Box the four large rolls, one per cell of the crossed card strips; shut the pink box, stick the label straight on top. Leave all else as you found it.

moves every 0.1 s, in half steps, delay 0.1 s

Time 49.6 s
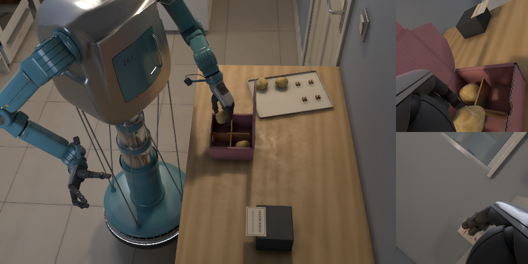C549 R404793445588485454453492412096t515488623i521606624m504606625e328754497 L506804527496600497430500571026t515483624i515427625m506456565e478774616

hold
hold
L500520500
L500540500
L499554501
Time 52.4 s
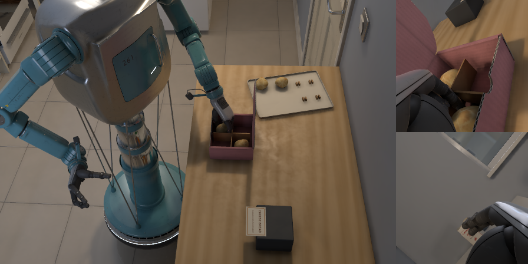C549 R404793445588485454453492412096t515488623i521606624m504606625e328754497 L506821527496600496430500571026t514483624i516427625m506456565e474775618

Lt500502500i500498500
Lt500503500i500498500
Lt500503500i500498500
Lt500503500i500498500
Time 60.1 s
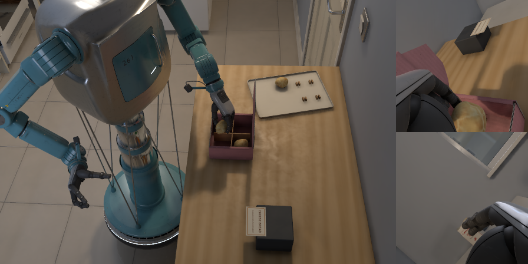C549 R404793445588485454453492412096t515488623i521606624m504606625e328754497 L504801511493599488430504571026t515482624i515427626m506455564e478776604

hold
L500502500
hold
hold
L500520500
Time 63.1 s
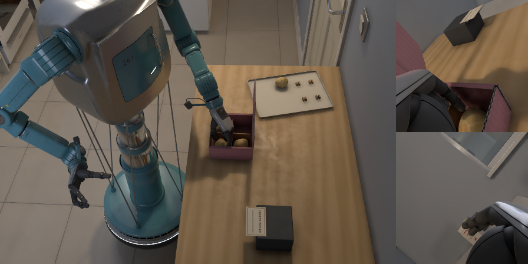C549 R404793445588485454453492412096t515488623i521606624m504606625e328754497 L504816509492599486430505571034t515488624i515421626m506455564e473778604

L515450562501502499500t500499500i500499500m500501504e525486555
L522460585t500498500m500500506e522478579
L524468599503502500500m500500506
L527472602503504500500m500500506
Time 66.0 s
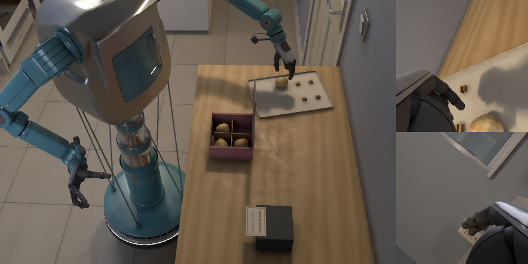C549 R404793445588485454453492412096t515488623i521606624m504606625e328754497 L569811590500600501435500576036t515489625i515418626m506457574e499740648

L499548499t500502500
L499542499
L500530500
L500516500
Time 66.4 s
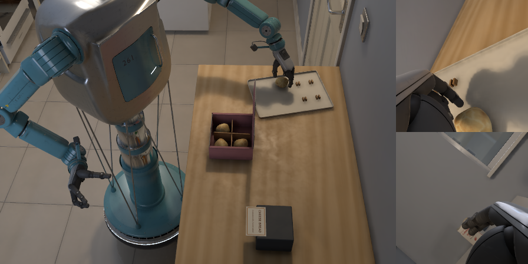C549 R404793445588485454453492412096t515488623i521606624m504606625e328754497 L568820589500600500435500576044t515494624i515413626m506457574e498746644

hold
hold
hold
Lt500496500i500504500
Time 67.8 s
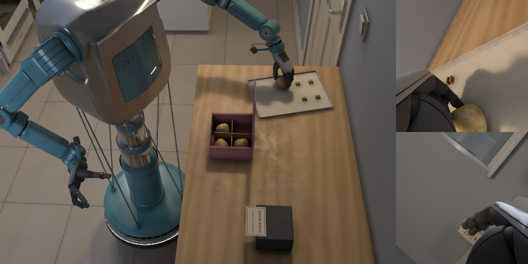C549 R404793445588485454453492412096t515488623i521606624m504606625e328754497 L568822589500600501435500576031t515487625i515424626m506457574e498747643

Lm500500497
Lt501492499i501507499m500500497
Lm500500497
L499486499m500500497
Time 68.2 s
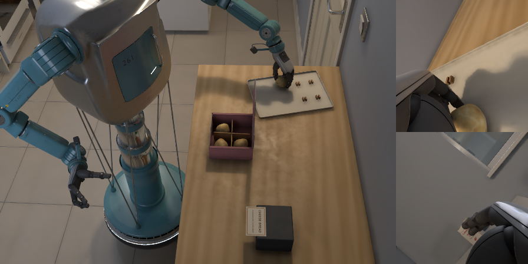C549 R404793445588485454453492412096t515488623i521606624m504606625e328754497 L568822589500600501435500576029t516485624i516425625m506457571e498747643

L496462498m500500497
L481442493499498499500
L451436482499496499500t499494499i500506499m500500497
L424438469499496499500m500500497
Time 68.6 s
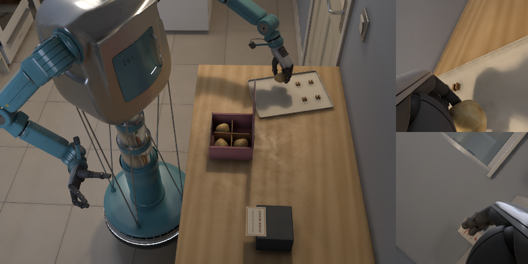C549 R404793445588485454453492412096t515488623i521606624m504606625e328754497 L566813588501600500434500575025t516482624i516428625m506457568e498743647

L413446462499496499500e475464541
L409458455497494500500t500494500m500499498
L408470448
L408480442499496499500t501494500
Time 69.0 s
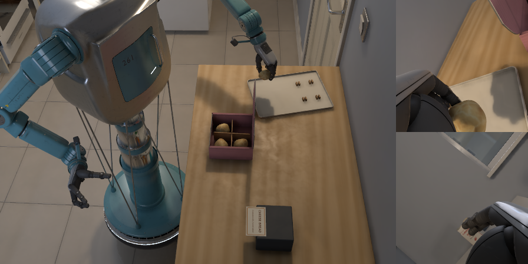C549 R404793445588485454453492412096t515488623i521606624m504606625e328754497 L547803580502600499432502573024t515481624i515429625m506456565e493735656

L410488438499498496500
L412496434499498496500t501494499i501506499
L418502429
L428502419500500497500
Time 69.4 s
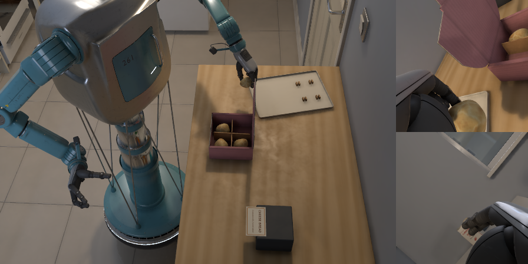C549 R404793445588485454453492412096t515488623i521606624m504606625e328754497 L527801565505600499430504572023t515481624i516429625m506455564e483750652

L443500409500502494500
L465496400500504494500
L489492395499504496500
L508492394499504496500i500505500
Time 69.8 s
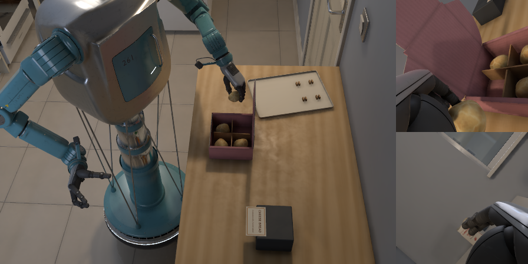C549 R404793445588485454453492412096t515488623i521606624m504606625e328754497 L519801547508600499432506573023t516480624i516430625m506455564e481763639

L517498399500504494500t500497500i500503500m500500502
L518510417502504496500
L512524447t500496499i500504499
L507524475499502499500t500494499i500506499
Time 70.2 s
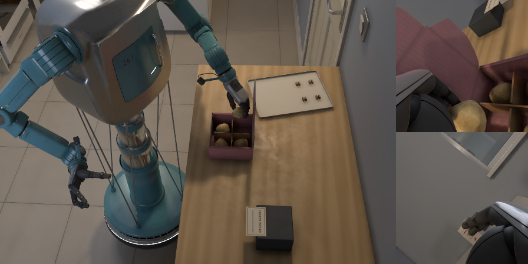C549 R404793445588485454453492412096t515488623i521606624m504606625e328754497 L522801528511599500434508574023t515481624i516430625m506455566e485771617

L502514493i500505499
hold
hold
Lm500501501
L503502500
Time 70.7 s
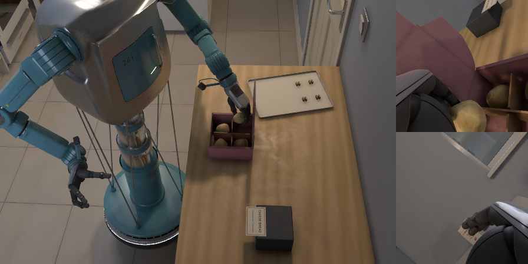C549 R404793445588485454453492412096t515488623i521606624m504606625e328754497 L522804526512599499434509575022t515480624i515430625m506455566e485772615

L506518500
L510536499
L507552499
L503554500
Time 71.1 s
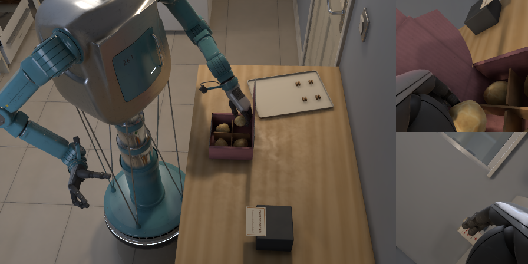C549 R404793445588485454453492412096t515488623i521606624m504606625e328754497 L524811526512599499434509575022t515480624i515430625m506456567e483773615

L501548501
L501536501
L500528500
L500524500
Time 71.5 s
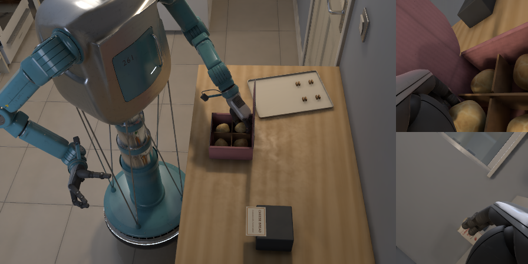C549 R404793445588485454453492412096t515488623i521606624m504606625e328754497 L524818526512599499434509575022t515480624i515430625m506456567e482773615

L500514500
hold
hold
L500500500t500496500i501503500
Lt500499500i500501500
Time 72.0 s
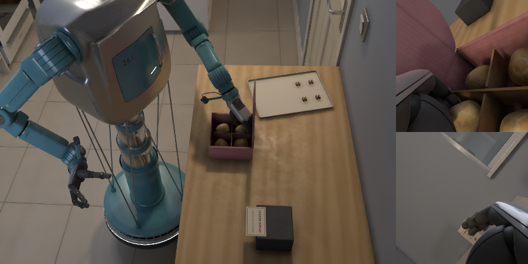C549 R404793445588485454453492412096t515488623i521606624m504606625e328754497 L524821526512599499434509575022t515480624i515430625m506456567e481774614

Lt500501500i500499500
Lt500501500i500499500
Lt500502500i500498500
Lt500503500i500498500
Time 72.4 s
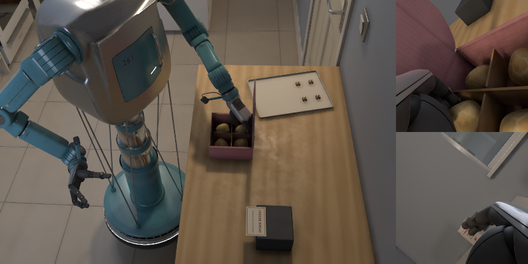C549 R404793445588485454453492412096t515488623i521606624m504606625e328754497 L524821526512599499434509575024t515482624i515429626m506456567e481774614

Lt500506500i500493500m500500501
Lt500505500i500493500m500500504
Lt500502500m500500505
Lm500500505
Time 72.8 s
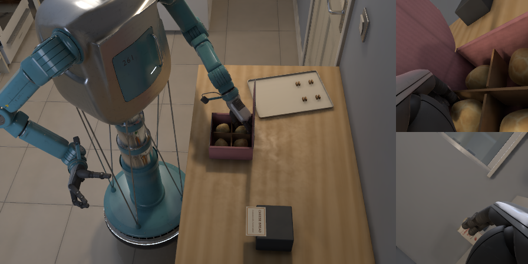C549 R404793445588485454453492412096t515488623i521606624m504606625e328754497 L524821526512599499434509575032t515487624i515422626m506457569e481774614

L500496500t500499500m500500504
L500478500
L500454500m500500502
L500434503m500499502
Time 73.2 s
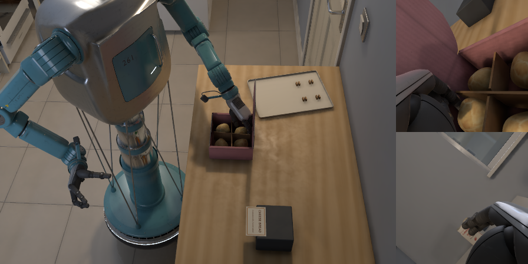C549 R404793445588485454453492412096t515488623i521606624m504606625e328754497 L524816526512599499434509575032t515486624i515421626m506457574e482773615

L498424507
L495426521
L490432533e518484529
L488448535m500500499
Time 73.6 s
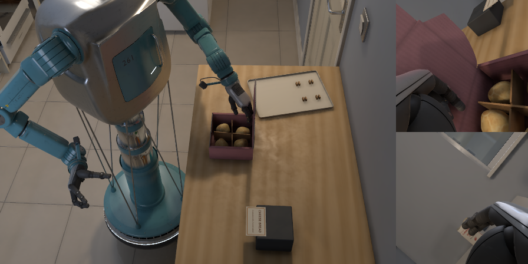C549 R404793445588485454453492412096t515488623i521606624m504606625e328754497 L523803529512599499434509575032t515486624i515421626m506456575e484772616

L491464526
L495482515
hold
L500500500
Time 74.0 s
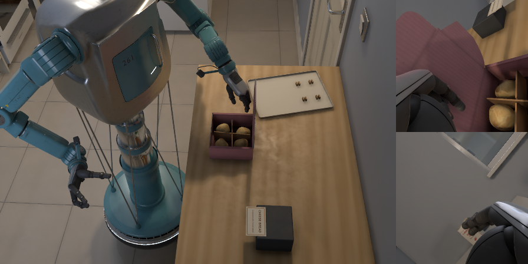C549 R404793445588485454453492412096t515488623i521606624m504606625e328754497 L522796534512599499434509575032t515486624i515421626m506456574e486769622

hold
hold
hold
hold
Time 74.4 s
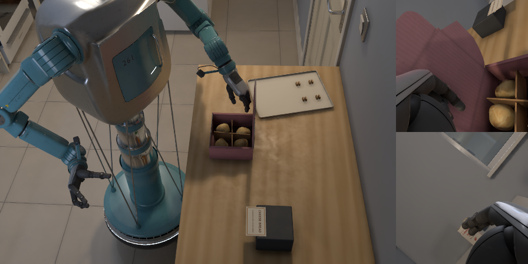C549 R404793445588485454453492412096t515488623i521606624m504606625e328754497 L522796534512599499434509575032t515486624i515421626m506456574e486769622

L499500499 B500500502
L500500497500502500500 B500499504
L499500496 B501498505
L500500494500502500500 B501497506
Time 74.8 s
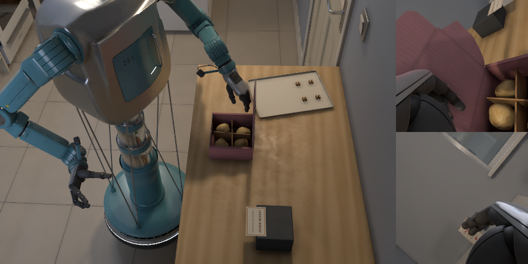C549 R405793445588485455453492412096t515488623i521606624m504606625e328754497 L522796534512599499434509575032t515486624i515421626m506456574e486769622

L499500493500504500500 B501497508
L499500493500504500500 B501497510
L500500492500504500500 B501496511
L501500489500506500500 B502495512
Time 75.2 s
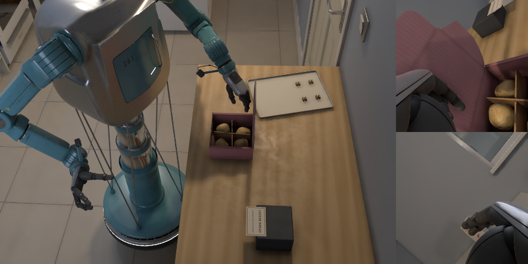C549 R407793443589485457456492411096t515488623i521606624m504606625e329754493 L522796534512599499434509574032t515486624i515421626m506456574e485769621

L499500487500506500500 B502495514
L499500487500506500500 B502495516
L498500489500506500500 B502494517
L498498486500508500500 B502494518
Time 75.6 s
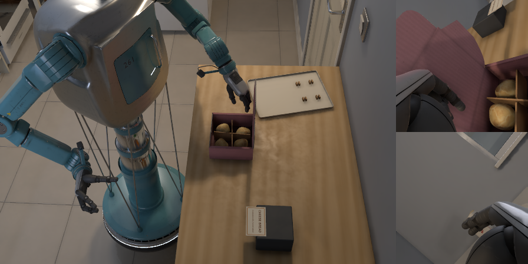C549 R412793441591485461460492409096t515488623i521606624m504606625e331754488 L522796534512599499434509574032t515486624i515421626m506456574e482769621

L498500483500508500500 B502494519
L499500484500508500500 B503493520
L498500486500508500500 B503492521
L498500483500508500500 B503492521
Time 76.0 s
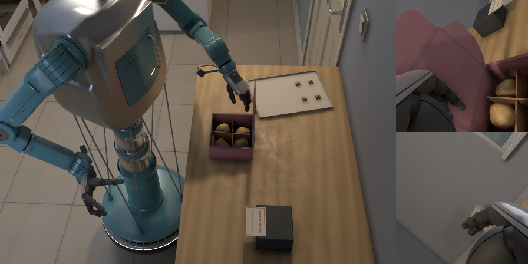C549 R418793438593485467465492407096t515488623i521606624m504606625e334754480 L522796534512599499434509574032t515486624i515421626m506456574e479769620

L497500481500510500500 B503492522
L497500481500510500500 B503492523
L500500482500510500500 B503492524
L498500480500510500500 B503492524
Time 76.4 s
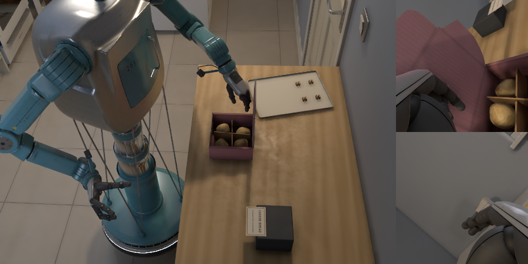C549 R426793435595485474473492404096t515488623i521606624m504606625e340754469 L522796534512599499434509574032t515486624i515421626m506456574e475769618

L498500480500510500500 B503492524
L498500480500510500500 B503492524
L500500482500510500500 B503491524
L497500481500510500500 B503491524
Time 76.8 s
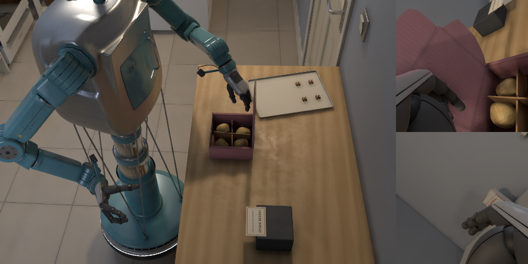C549 R434793432597485481480492402096t515488623i521606624m504606625e345754460 L522796535512599499434508574032t515486624i515421626m506456574e471769617

L498500480500510500500 B503492524
L498500480499510501500 B503492524
L498500483499508501500 B503492523
L498500483500508500500 B503492523
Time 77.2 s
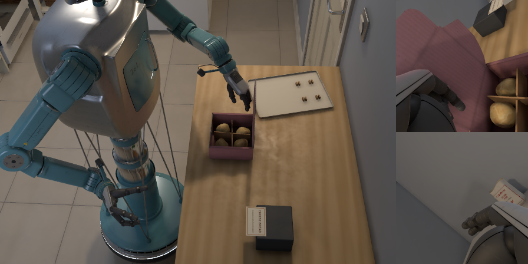C549 R442793430598485488487492401096t515488623i521606624m504606625e352754452 L522796535511599499433508574032t515486624i515421626m506456574e467768615

L498500483500508500500 B502492522
L498500483500510500500 B502492521
L498500483500508500500 B503493520
L499500484500508500500 B503493520
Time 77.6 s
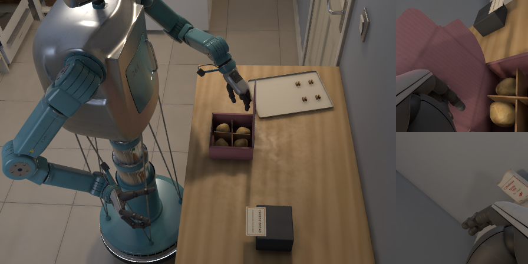C549 R449793429599485495493492401096t515488623i521606624m504606625e357754445 L522796535512599499433508574032t515486624i515421626m506456574e464768613

L501500486500508500500 B502494519
L499500487500508500500 B502494517
L498500489500506500500 B502494515
L498500489500506500500 B502495515
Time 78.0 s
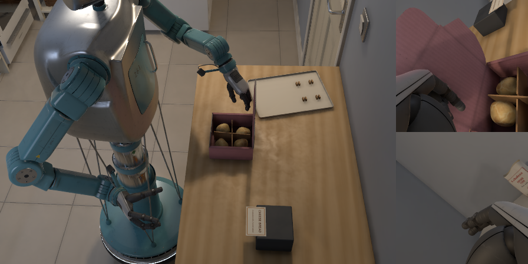C549 R454793429599485499498492400096t515488623i521606624m504606625e362754441 L522796535512599499433508574032t515486624i515421626m506456574e462768612

L498500489 B502496514
L498500491500504500500 B501496512
L499500493500504500500 B501496510
L499500493500504500500 B501497509
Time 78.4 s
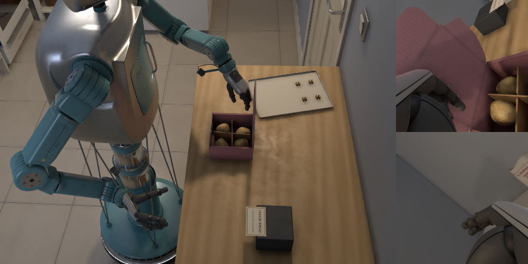C549 R459793428599485504503492400096t515488623i521606624m504606625e366754436 L522796536512599499433508574032t515486624i515421626m506456574e460768611

L500500494500504500500 B501497507
L502500496 B501498505
B501499504
hold
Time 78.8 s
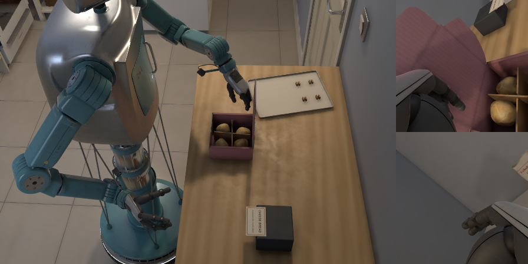C549 R461793428599485505504492400096t515488623i521606624m504606625e368754434 L522796535512599499433508574032t515486624i515421626m506456574e459768610

L500500500
hold
hold
hold
Re490502519
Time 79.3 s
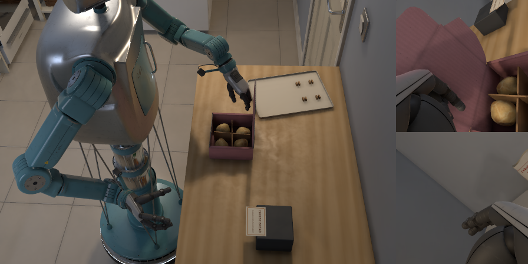C549 R461793428599485506504492400096t515488623i521606624m504606625e369754434 L522796536512599499433508574032t515486624i515421626m506456574e459768610

Re479506548
Re473508566
Re477508571
Re483510571
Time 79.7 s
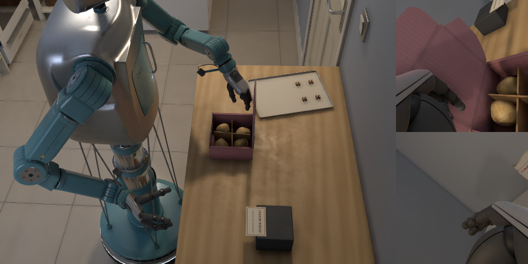C549 R461793428599485506504492400096t515488623i521606624m504606625e364756446 L522796536512599499433508574032t515486624i515421626m506456574e459768610

R500500500e487510570
R500500500497496503500t500505501i500495501m500494500e491504553 L500498503500504497500t500495500i500505500
R501498499495490507500t500511501i500489501m500489500e491494516 L500496506500512494500
R503496497491482511500t500511501i500488501m500488500 L500494508498522491500t500495500i500505500
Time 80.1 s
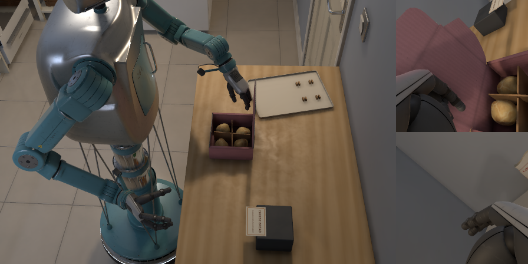C549 R461793428599488509508491401092t515493624i521600625m504601625e362756456 L522795536513599499436509576028t515483624i515424626m506456574e459767612

R506494498486476515500t500513500i500488500m500488500 L499490514497528487500t500499500i500501500
R510492499483472517500t500512500i500489500m500488500 L500488521498532486500t500496499i500505499m500501499
R514490501482470519500t500512500i500489500m500488500 L500488524498534486500t500499500i500502500m500501500
R525486504483470520500t500513500i500489500m500488500 L502488523498534486500t500498500i500503500
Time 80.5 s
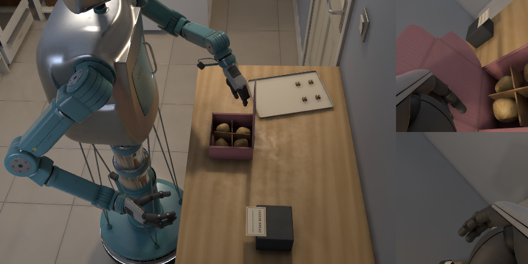C549 R463792429596502529528482406062t515508624i521585626m504586625e360751444 L522793540522597493456516588022t515479624i515428625m506457574e460763621

R536484508485470519500t500512500i500489500m500488500 L504488523498534486500t500495499i500506499m500500498
R553476514485470516500t500510500i500488500m500488500 L506486524498536486500t500499500i500501500m500499500
R575468524488472513500t500509500i500488500m500488500 L507486526498536486500i500499500
R589460533489476512500t500509500i500494500m500493500 L506488524498534486500m500500502
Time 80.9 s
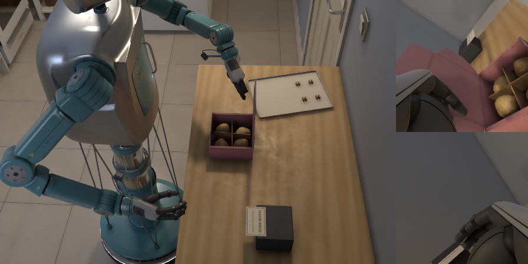C549 R474788433586517547550477417035t515521624i521571626m504571625e363747433 L524790544530594485482521596019t515478624i515430625m506456573e461756629

R594456539490478509500t500508500i500494500m500495500 L507488526498534486500i500498500m500500501
R592454546490480509500t500503500m500496500 L508486525498534486500
R590454553489478512500t500499500i500498500m500499500 L510488526498534486500
R584454562488476513500t501507498i500494498m500496499 L511488528498536486500
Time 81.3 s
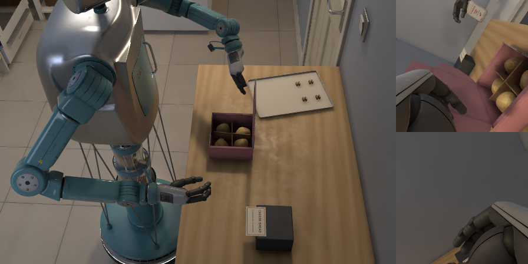C549 R493779443576527559565476428024t515526625i521566626m504566625e372756431 L526787549535591476508523597021t515478624i515428625m506456574e462751633

R580454566485476513500t500502500i500499500m500499500 L511488528498536486500
R578454570484476515500t500506499i500496499m500498499e583558509 L513488526498536486500
R574454574485474516500t500509498i500494499m500497499e599550500 L515486529498534486500
R569456578483474517500t500499500i500501500m500501500e612542494 L517488531497534487500
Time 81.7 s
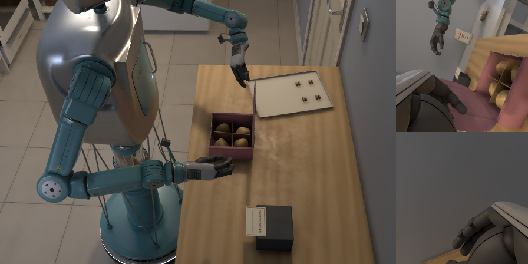C549 R509770458561542567579476443014t515532623i521561625m504563625e389767432 L528784555537586465534522591021t515478624i515428625m506456574e464749633

R566456583483474517500 L519488531498536486500
R560456588482474519500i500505501m500502501 L522488531498536486500
R554458591482474519500 L521488532498536486500
R548460593482476519500 L519490531499534487500
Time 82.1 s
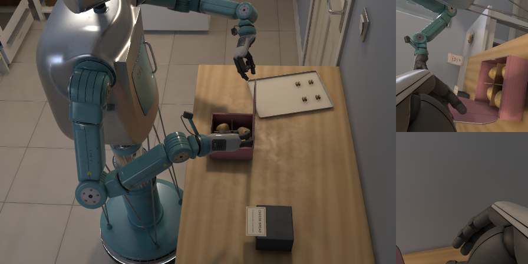C549 R520762474544555571589481460019t515530624i521564625m504565625e409772431 L532782560535582455556520581021t515478624i515428625m506456574e468747631

R544462597483476517500 L520490528499532487500
R538466600483476517500 L516492521498528489500
R535472600483478517500 L508496512498522491500
R529484587485480516500 L502498506500514494500
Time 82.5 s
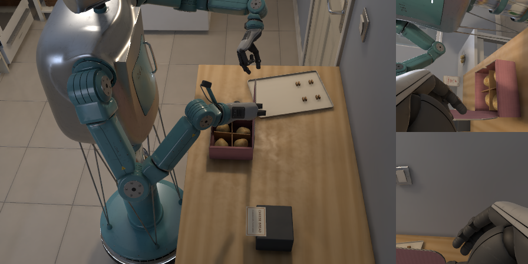C549 R528756495524569569597489478020t515529624i521564625m504565625e439771435 L535780565531578446574515566021t515478624i515428625m506456574e474745627

R522502564491486511500
R512510538494492505500
hold
R500500503 L500500500
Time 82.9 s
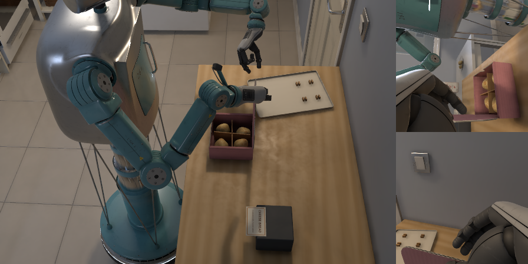C549 R531756506513575565599495487020t515529624i521564625m504565625e454767443 L535780566530578445577514563021t515478624i515428625m506456574e476744626

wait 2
Lt500501501i500498501m500500501
Lt500508502i500490502m499500508
Lt500519501i500479501m498488532
Lt500524500i503478500m497459547
Lt500525498i502480498m498445541
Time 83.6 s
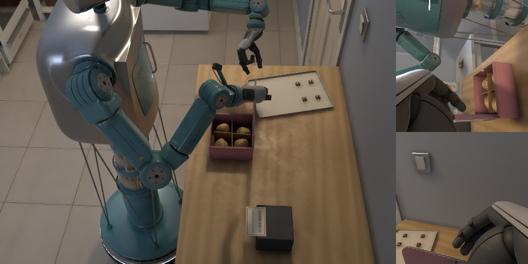C549 R531756506513574566599495487020t515529624i521564625m504565625e454767443 L535780566530578446577514563042t515490626i515413627m505453595e475744626

Li505489499m499454520
Lt500510498i504492498
Li503495499m501486500
Lm501491499
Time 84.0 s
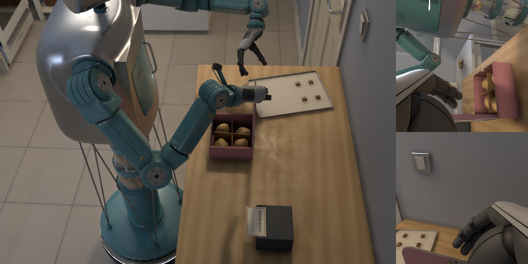C549 R531756506513574566599495487020t515529624i521564625m504565625e454767443 L535780566530578446577514563096t515511623i521397625m504401626e475744626

hold
hold
hold
hold
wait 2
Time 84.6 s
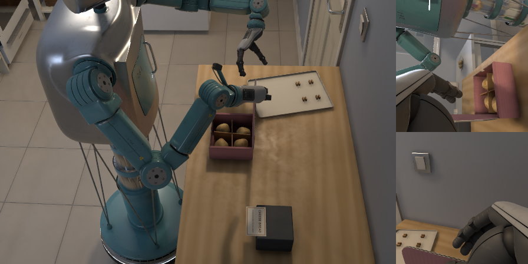C549 R531756506513574566599495487020t515529624i521564625m504565625e454767443 L535780566530578446577514563096t515512623i521396625m504393625e475744626

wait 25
R505516514 Lt500491501i500504500m500505500
R507532529501500501500 Lt500485501i500510500m500511500
R507538532 Lt500484501i500510500m500513500
R505532527 Lt500487500i500507499m500513500
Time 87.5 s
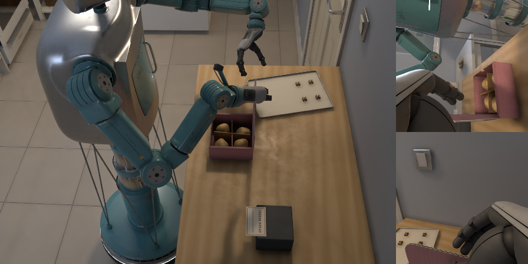C549 R532760510512574566599495487020t515529624i521564625m504565625e454768445 L535780566530578446577514563084t515501624i521404627m504401625e475744626

R503518516 Lt500487500i500508499m500513500
Lt500486500i500512500m500512500
Lt500487500i500512500m500512500
Lt500495500i500512500m500512500
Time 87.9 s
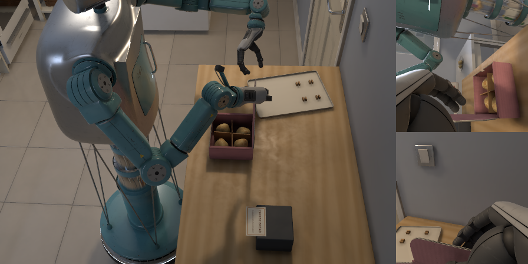C549 R533763513512574566599495487020t515529624i521564625m504565625e453769448 L535780566530578446577514563054t515486624i521416625m505416625e475744626

Lt500498500i500510500m500510500
Lt500498500i500505500m500505500
Li500504500m500502500
Rt500504500i500496500m500495500 Lt500501500i500501500
Lt500497500i500504500m500502500
